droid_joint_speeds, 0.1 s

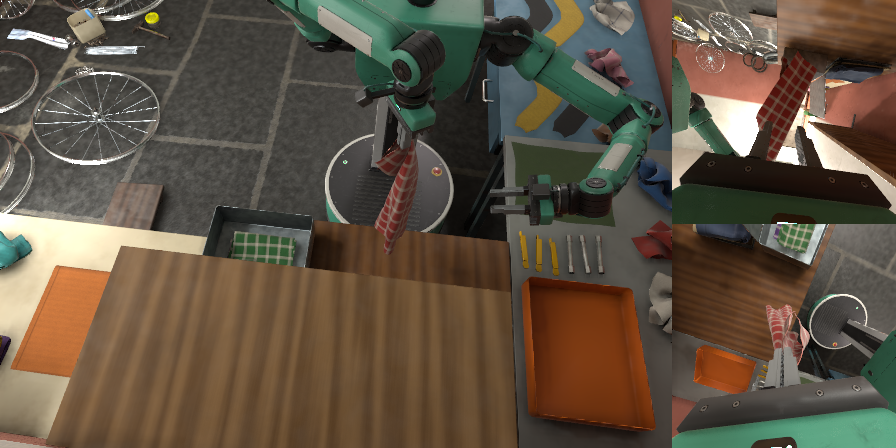R joints 144 11 -119 78 -37 89 112, 551 -17 510, 4 2 -100, -86 -51 -4, 2. L joints 59 65 -51 104 145 -62 114, 551 222 320, 0 -97 -26, 100 0 1, 34. Torso joints 577. Base. Camera 1161 -70 1277, -46 -7 -88, -13 99 -1

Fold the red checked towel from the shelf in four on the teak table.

[-0.18, 0.08, 0.21, 0.01, -0.16, 0.10, -0.85, 1.00, 0.01, -0.05, 0.00, 0.02, 0.00, 0.06, 0.06, 0.69, 0.000, 0.000, 0.000, 0.00]
